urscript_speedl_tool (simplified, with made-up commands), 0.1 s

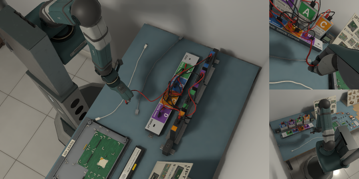R -136 1342 626, -4 99 11, 68 11 -73, 0, tips 9 46 123, 20 41 122, 6 45 62. Base. Camera 1431, -7 89 45, 100 7 0

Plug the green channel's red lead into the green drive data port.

speedl(in_tool([0.000, 0.000, 0.000, 0.00, 0.00, 0.00]), a=5)
rq_move(255)
set_thumb([0.000, 0.000, 0.000])
set_index([0.000, 0.000, 0.000])
set_middle([0.000, 0.000, 0.000])
set_base([0.000, 0.000, -0.09])
